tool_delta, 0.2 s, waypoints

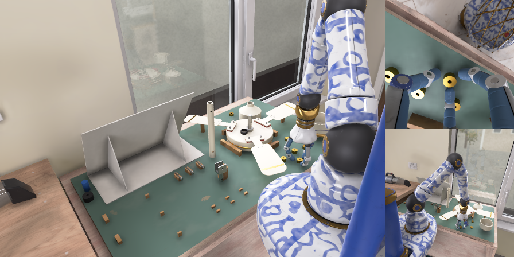R 351 693 871, 0 100 -1, -81 0 -59, 33, tips 0 -25 147, 21 12 146, -21 12 147. Base. Camera 733, -4 52 85, 100 8 0

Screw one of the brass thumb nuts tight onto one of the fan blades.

R500500500500500500489t500508500i494497501m507496500 B500500500
